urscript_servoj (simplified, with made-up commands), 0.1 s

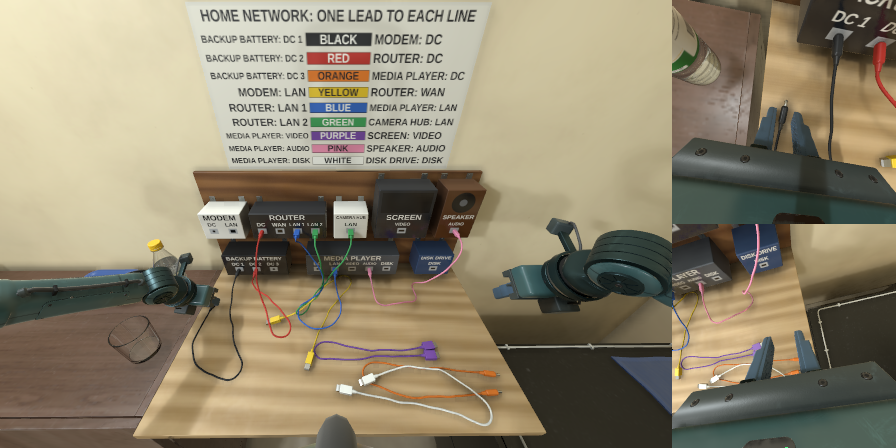R joints 39 84 -42 130 63 -70 48, 424 -342 217, 50 0 -87, 0 -100 0, 30. L joints 84 57 -121 87 63 -29 46, 548 360 28, 48 -5 -87, -9 -100 0, 22. Torso joints 493. Base. Head 0 34. Camera 118 0 590, 83 0 -56, 0 -100 0
right: servoj([0.6870, 1.4665, -0.7315, 2.2704, 1.1023, -1.2220, 0.8291])
right: rq_move(186)
left: servoj([1.4662, 0.9919, -2.1165, 1.5153, 1.0967, -0.5147, 0.8014])
left: rq_move(204)
set_torso([0.493])
set_base([0.000, 0.000, 0.0000])
set_head([0.0013, 0.5979])

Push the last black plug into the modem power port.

left: servoj([1.4359, 0.9786, -2.1143, 1.4856, 1.0963, -0.4837, 0.7953])
